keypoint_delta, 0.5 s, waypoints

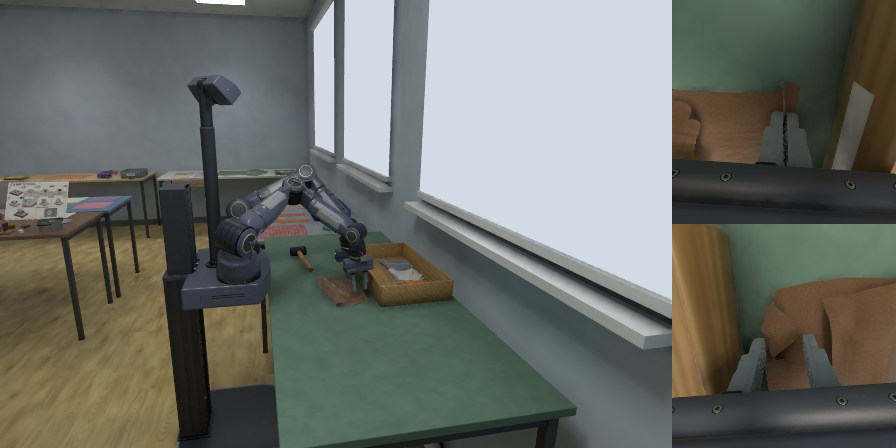R 93 641 1494, 8 100 3, -95 8 -30, 35. L 53 673 1700, 0 100 -1, 98 0 20, 2. Base. Camera 688, 0 25 97, 100 0 0

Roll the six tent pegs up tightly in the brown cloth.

R499514522504501500495501498 L500500500504500501496500499 B500500500
